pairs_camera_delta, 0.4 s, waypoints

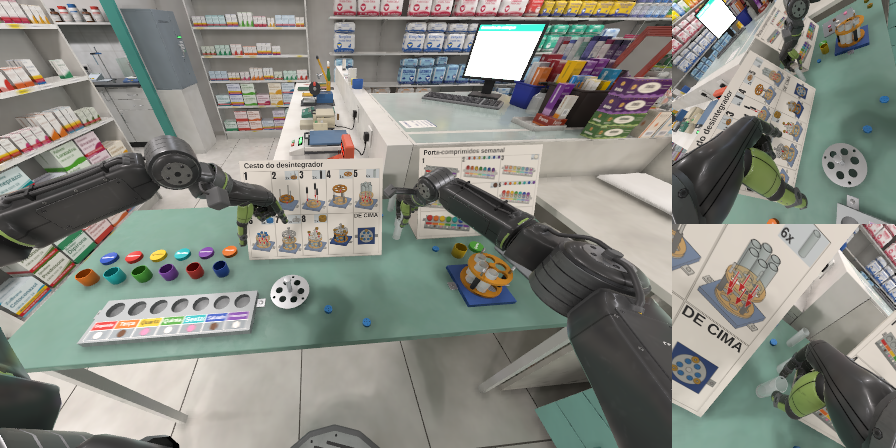R 210 -12 729, 0 76 65, -8 -65 75, 11, tips 15 28 124, 15 64 125, 7 44 66, -10 40 58, -21 39 53. L -165 13 519, 0 76 65, -72 45 -52, 65, tips 15 7 124, 15 -101 125, 6 -43 74, -10 -40 66, -21 -39 59. Base. Camera 552, 0 -76 -66

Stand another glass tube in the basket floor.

R: position x=+43 y=-16 z=-59 rotation rx=+0.0 ry=+2.4 rz=+1.9 grip=-11 thumb thumb_x=+0 thumb_y=+7 thumb_z=-2 index index_x=+1 index_y=-7 index_z=-2 middle middle_x=+0 middle_y=+1 middle_z=-3 ring ring_x=-1 ring_y=+2 ring_z=-2 little little_x=+0 little_y=+1 little_z=-1 | L: position x=+0 y=+0 z=+0 rotation rx=+0.0 ry=+0.0 rz=+0.0 grip=-1 thumb thumb_x=+0 thumb_y=+0 thumb_z=+0 index index_x=+0 index_y=-1 index_z=-1 middle middle_x=+0 middle_y=+0 middle_z=+0 ring ring_x=+0 ring_y=+0 ring_z=+0 little little_x=+1 little_y=+0 little_z=+0 | base forward=+0 left=+0 turn_left=+0.0
